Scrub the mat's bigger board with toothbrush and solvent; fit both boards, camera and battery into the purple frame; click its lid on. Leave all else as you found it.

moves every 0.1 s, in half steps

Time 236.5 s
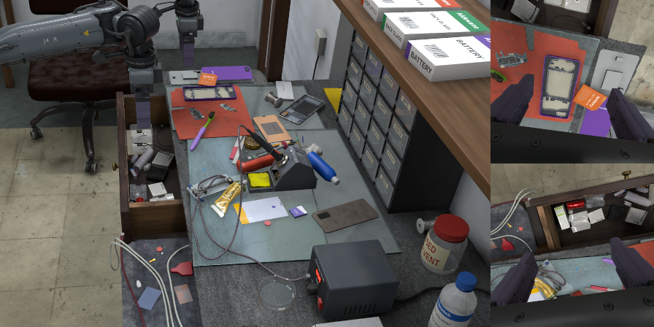C537 R456689533500600500480500598094e382636497 L473701629500600500481500598094e384638638

hold
B500496500
B500486500
B500472500
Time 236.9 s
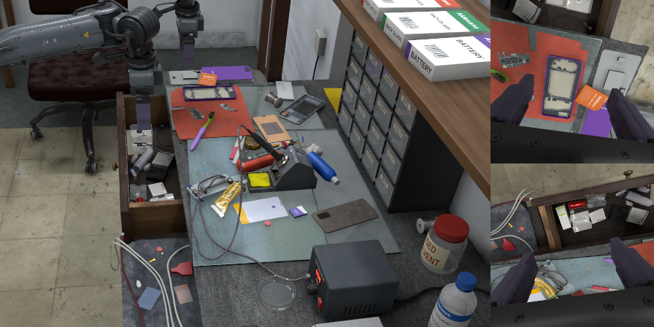C537 R457689530500600500480500598094e382636495 L474701626500600500480500598094e384638636

B500459500
B500449500
B500443501
B500440501
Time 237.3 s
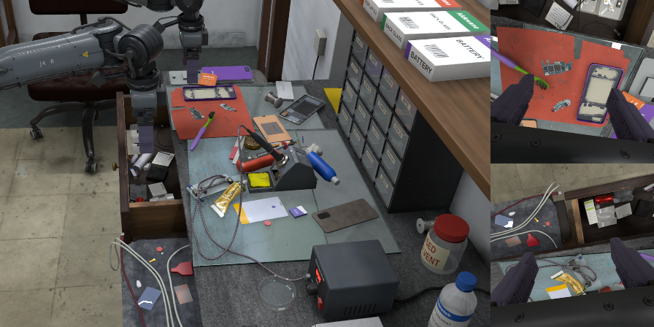C537 R462689507500600500480500598094e386636474 L478701603500600500480500598094e388638615

B500442500
B500446500
B500454500
B500465500
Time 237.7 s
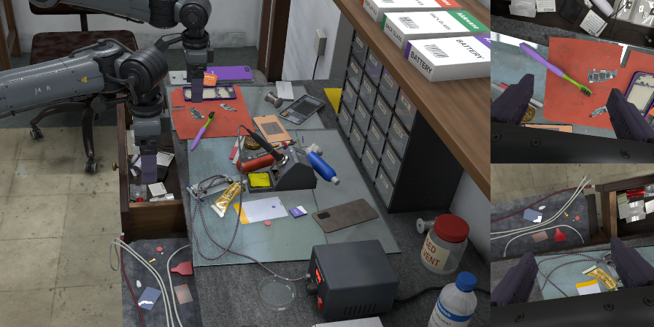C537 R466689484500600500480500598094e391636451 L483701580500600500480500598094e393638592

B500478500
hold
hold
hold
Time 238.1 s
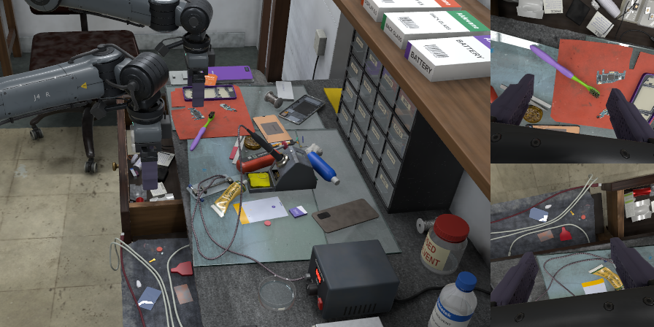C537 R467689482500600500480500598094e392636445 L483701577500600500480500598094e394638586

hold
hold
hold
hold
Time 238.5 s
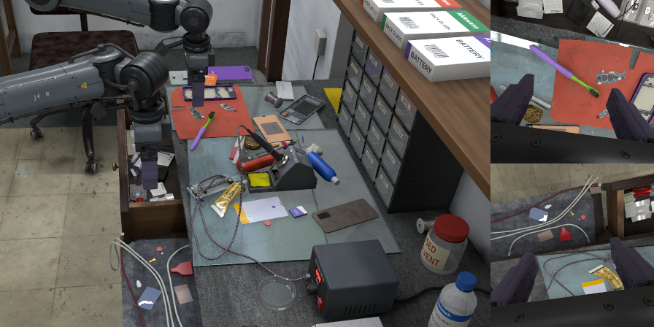C537 R467689481500600500480500598094e392636445 L483701577500600500480500598094e394638586

hold
R500508500e500508500 L500508500e500508500
R500524500e500524500 L500524500e500524500
R500538500e500538500 L500538500e500538500
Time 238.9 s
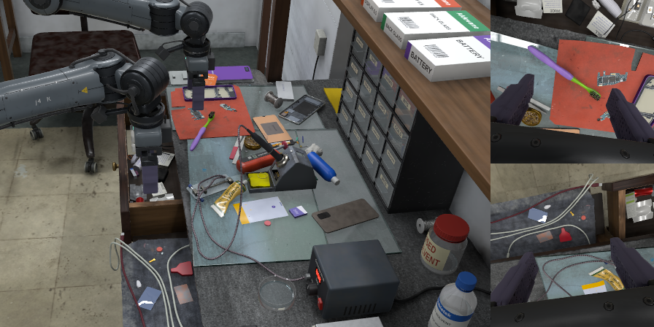C537 R467693481500600500480500598094e392638446 L483705577500600500480500598094e394640586

R500548500e497544505 L500548500e500542500
R500552500e495544512 L500552500e500542500
R500546500e495542506 L500546500e500540500
R500540500e500540500 L500540500e500540500
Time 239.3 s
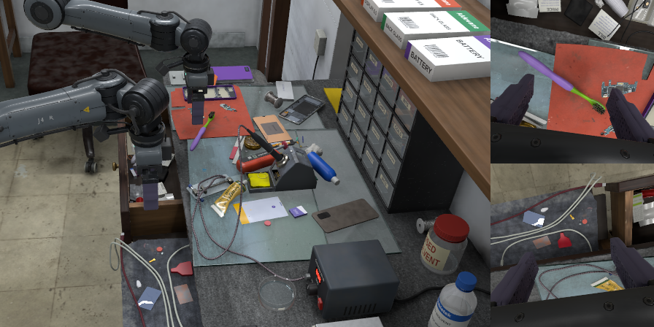C537 R467704481500600500480500598094e391648447 L483715577500600500480500598094e394649586

R500540500e500540500 L500538500e500540500
R500540500e500540500 L500540500e500540500
R500538500e501540498 L500540500e500540500
R500532500e504538491 L500534500e500540500
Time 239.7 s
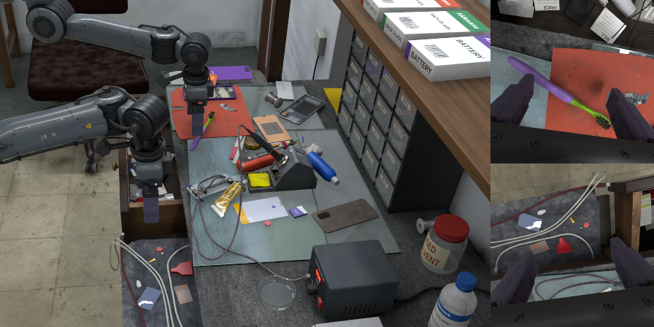C537 R467712481500600500480500598094e391657447 L483724577500600500480500598094e394658586

R500522500e506532486 L500520500e498536501
hold
hold
hold
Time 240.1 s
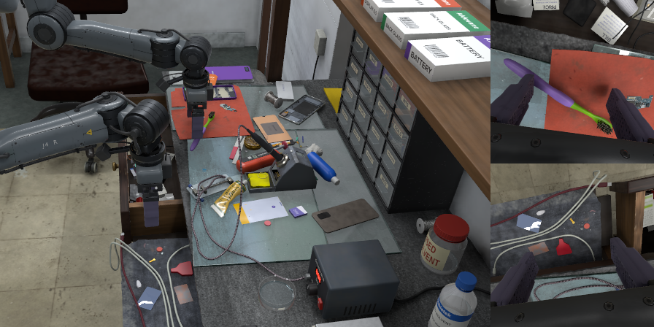C537 R467714481500600500480500598094e392661445 L483725577500600500480500598094e394663586

hold
hold
R501498504498492492460 L501500498500498500460
R505496509493480483460 L501500498500494500460
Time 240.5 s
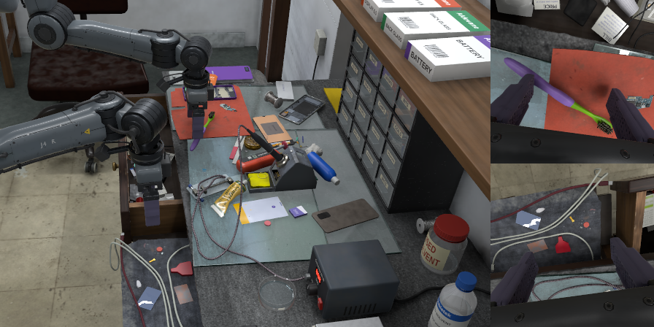C537 R467714482504600499476502597094e391661445 L484725577500600500479500598094e394663586

R507494517490464472460 L499498498502490499460
R511492524486450460500 L501498498502484499500
R511488532484442453500 L504496499501478498460
R513484536484438451460 L505494496501474498500
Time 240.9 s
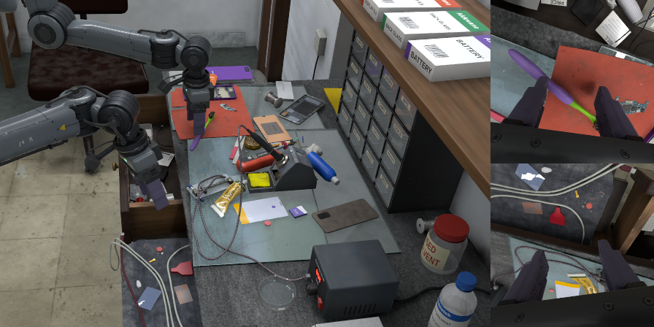C537 R470712488535594496445524580058e386657437 L484725577501600501466499594054e394663587

R513482536483436449500 L505492494503468497500
R511482538483436449500 L507490496503464497500
R508482541483438449500 L507490496503462497500
R508482543483438449500 L507490496503464497500
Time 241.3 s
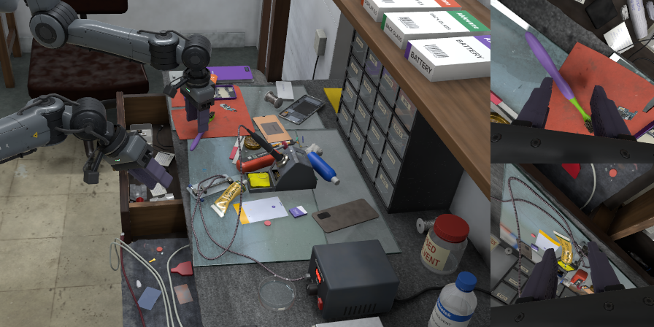C537 R472708496567574509431558544040e385651425 L486723575502600504441498581050e395662588

R506482542486436450500 L507490496503464497500
R506480542489434449500 L505492496503462497500
R503480541491434448500 L505492496505462496500
R502480541494434450500 L507490496505464496500
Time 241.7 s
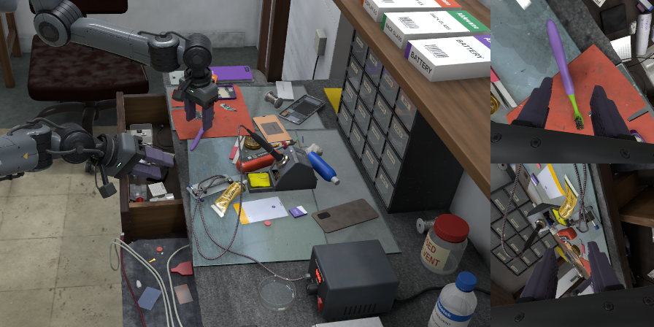C537 R472703505578547541446584506040e392644413 L487721575503600508421497561050e397662590

R500480542494432452500 L508490498505464494500
R497482540494432452500 L506492498505464494500
R494482537494432452500 L506492498505468494500
R494484537496434451500 L504492499503472497500
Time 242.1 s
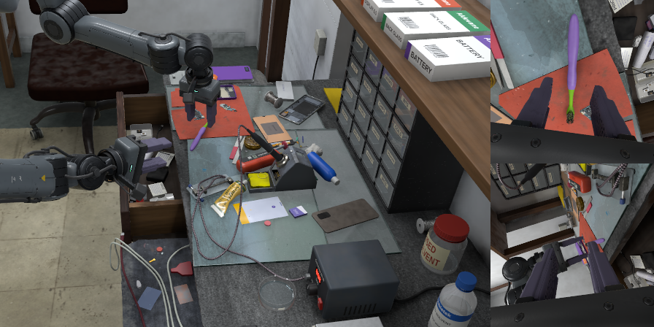C537 R471699514561523576483597484040e405638406 L488719574505599513408499538050e401661592

R494486535497436453500 L504494499503476497500
R492486531496440457500 L504494499503482497500
R494490523495454468500 L502496499502488499500
R498494513496470478500 L500498500500494500500
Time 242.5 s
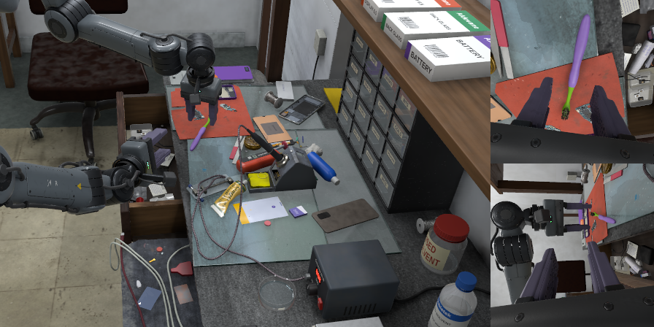C537 R469697520533512594518597481040e418635405 L489718574504599515404500526050e403660593

R498498507499486490500
hold
R498500501500498500500 L499500498500500500500
hold
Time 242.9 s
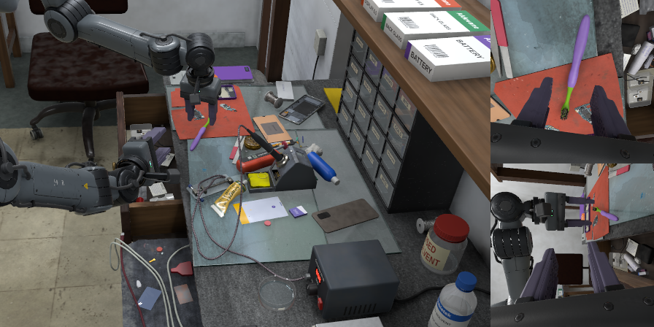C537 R469697521529511595521596482040e420635405 L488718574504599515403500526050e403660593

L502500499
hold
hold
R501500502
L501500502
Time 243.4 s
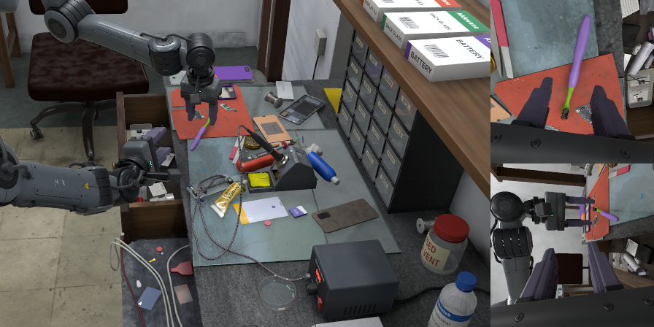C537 R469697521529511595521596482040e420635405 L489718574504599515403500526050e403660593

hold
L498500501
hold
hold
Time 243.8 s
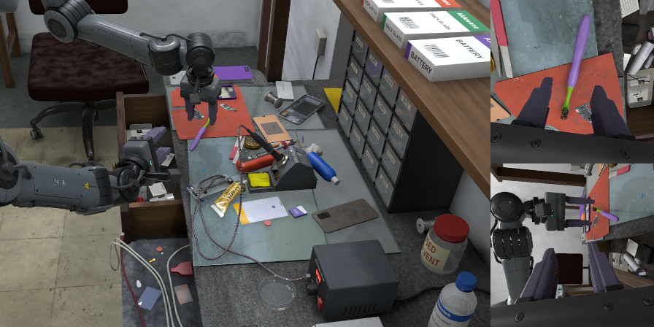C537 R469697521529511595521596482040e420635405 L488718574504599515403500526050e403660593

L501510502500500500476
L501522504
L500536506
L500546508
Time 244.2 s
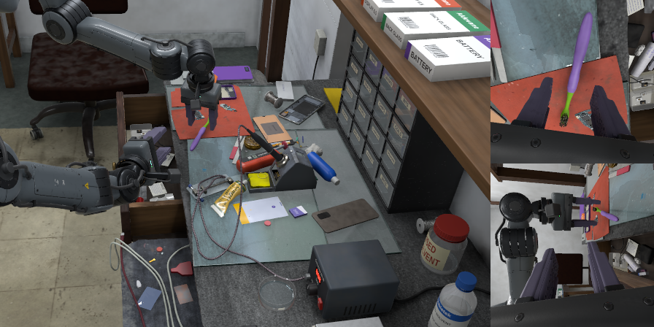C537 R469697521529511595521596482040e420635405 L489724575504599515403500526043e402661591

L500542508
L499528504
L499512502
hold
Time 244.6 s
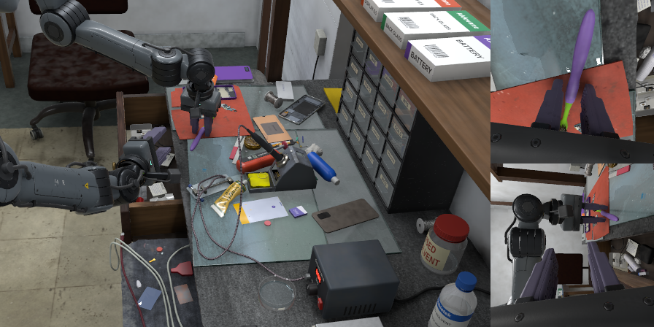C537 R469697521529511595521596482040e420635405 L489729576504599515403500526026e402661589

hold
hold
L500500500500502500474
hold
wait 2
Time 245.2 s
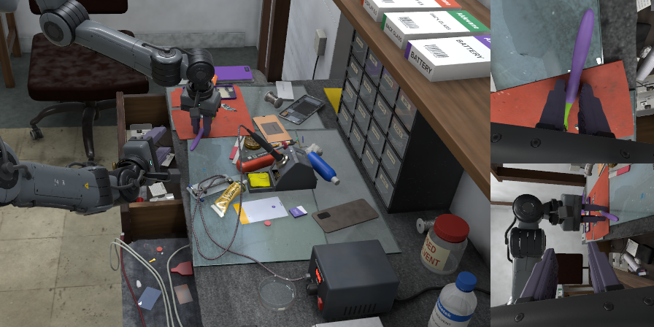C537 R469697521529511595521596482040e420635405 L489729576504599515404500527013e402661589

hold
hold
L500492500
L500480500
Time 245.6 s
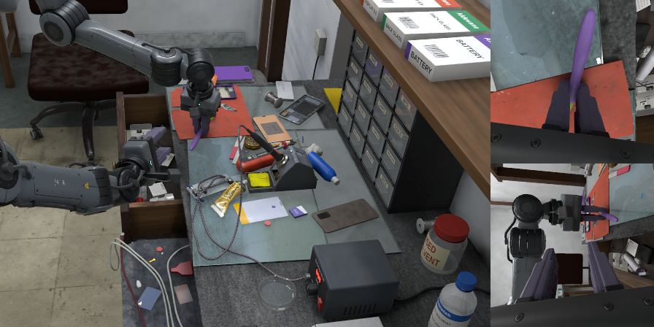C537 R469697521529511595521596482040e420635405 L488728576504599515404500527013e401661589

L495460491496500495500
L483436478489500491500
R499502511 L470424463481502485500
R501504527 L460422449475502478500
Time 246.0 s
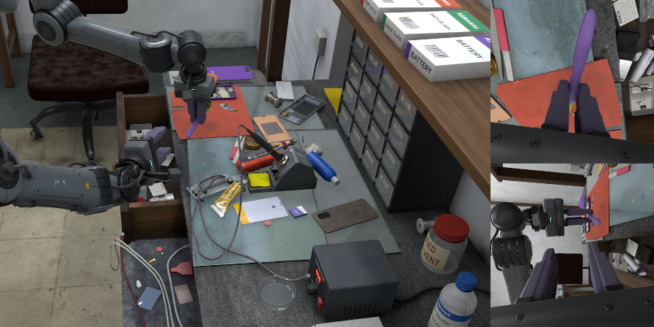C537 R469697522529511595521596482040e420635406 L485715571512599507404510527014e394663592

R504506549 L459432452477502478500
R505510569 L469450465483500484500
R509510572 L484472482489500491500
R508506558 L496488493
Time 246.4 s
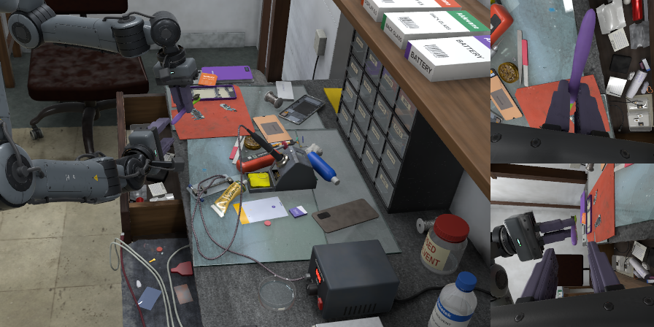C537 R470699535529511595521596482040e422643414 L479704563524597493407525525013e381664588

R506506542
R508508535
R512506540
R516508549
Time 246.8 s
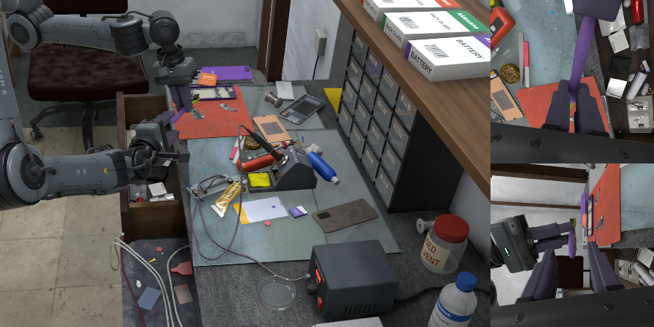C537 R472700544529511595521596482040e424647421 L478703563525597493407526525013e381664588

R518508555
R520508555
R515508546
R509506531
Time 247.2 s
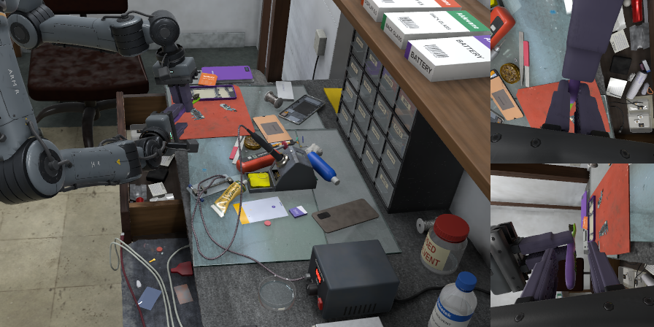C537 R476702556529511595521596482040e427652431 L478703563525597493407526525013e381664588

R504504515
hold
hold
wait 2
R500500500500500500460
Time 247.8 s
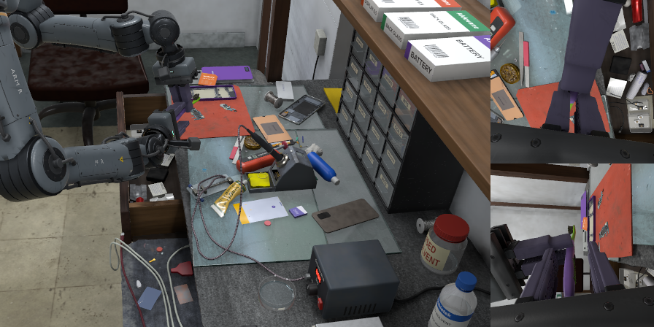C537 R477702558529511595521596482040e428653433 L478703563525597493407526525013e381664588

hold
hold
hold
hold
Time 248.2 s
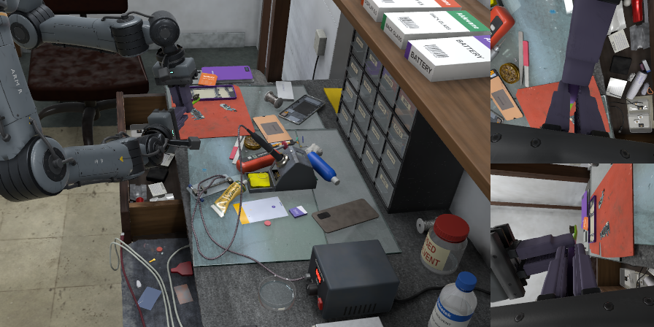C537 R477702558529511595521596482010e428653433 L478704563525597493407526525013e381664588

hold
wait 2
L500498500500500500517
hold
hold
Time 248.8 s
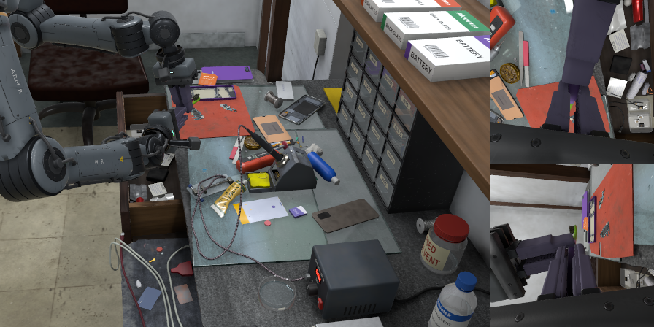C537 R477702558529511595521596483010e428653433 L479704563525597493407526525013e381664589

hold
hold
hold
L498494501
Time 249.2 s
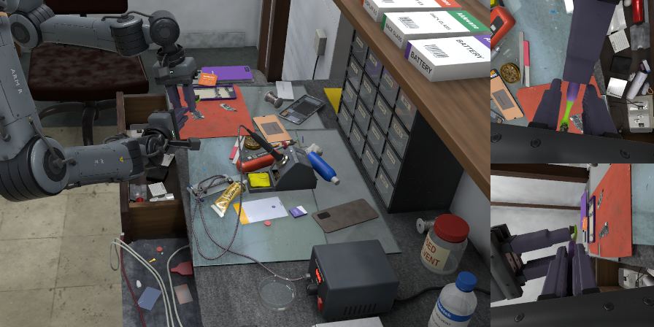C537 R477702558529512595521596482010e428653433 L478703563525597493407526525030e381664589

L496486501
R499498498 L492468507
R501498496501502502500 L484446511
R500496479504506513500 L479432523
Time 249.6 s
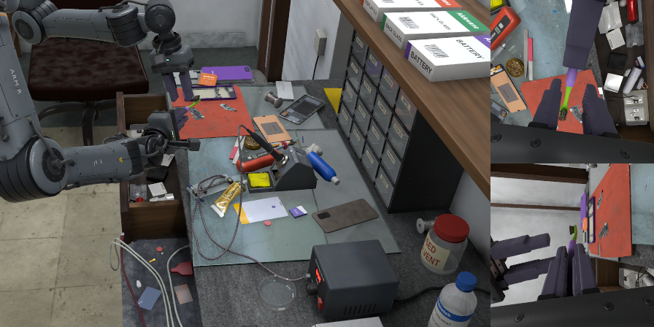C537 R477702557530512595519597482010e427653433 L476694565525597493407526525030e382664595

R499490454506512529500 L478426538
R501484425510518547500 L473428543
R501480404515522558500 L474432545
R501478396516524564500 L478442540
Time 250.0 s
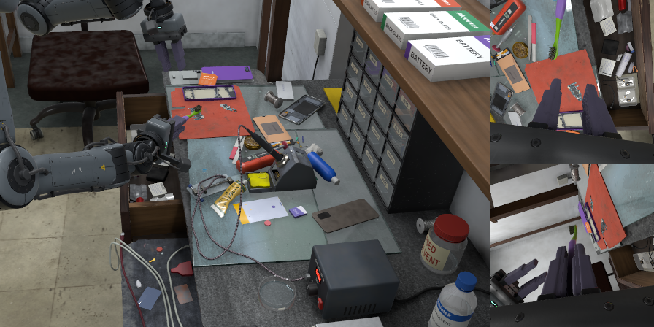C537 R477698539538517591479597490010e420648421 L470679574525597493407526525030e382662605

R501478396515526566500 L486460529
R501478396515526566500 L494478514
R500478394517526566500 L497492505
R498478394517524566500e488420431
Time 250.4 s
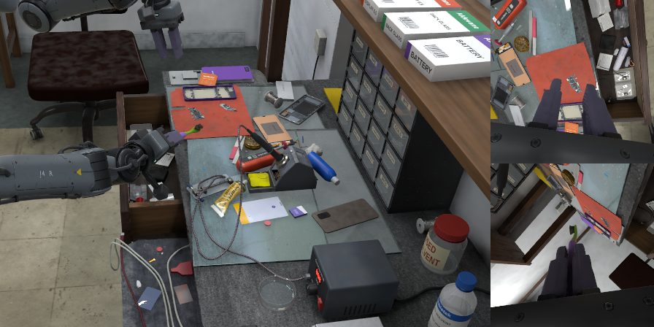C537 R477693516544528585434575509010e412635404 L469674577525597493407526525030e382662608

R499480396516524568500e499410434
R501480396516526568500e503404439
R499480396515526566500e511396445
R506482398516528564500
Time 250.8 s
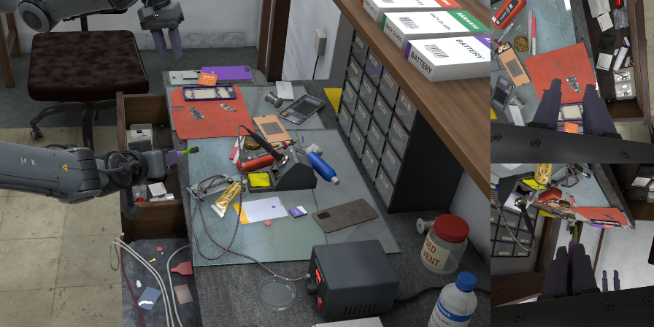C537 R477689493542541581410531531010e413614390 L469675577525597493407526525030e382662608

R522490404518530561500
R540498409519534559500
R556506413518540555500
R567512416516542554500
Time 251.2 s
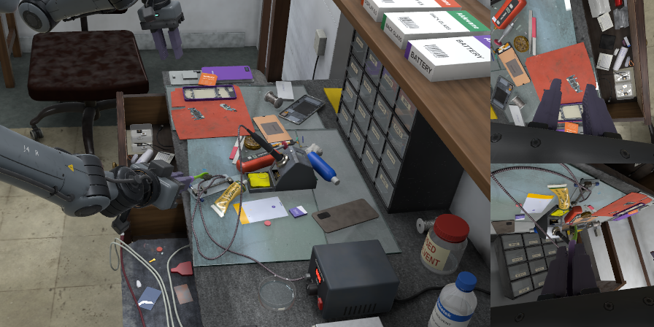C537 R487689472544550575419486556010e417598386 L469674577525597493407526525030e382662608

R570514417515542552500
R570512417515542552500
R567514416515542552500
R569514415515542552500
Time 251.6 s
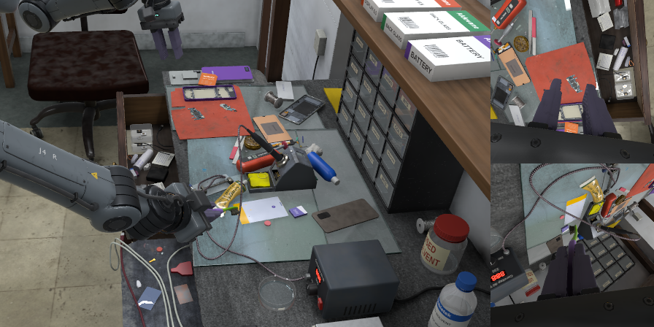C537 R502692454544559567453452574010e420597386 L469674577525597493407526525030e382662608

R569514415515542552500
R567512416515542552500
R567512414515542552500
R563514417514542550500
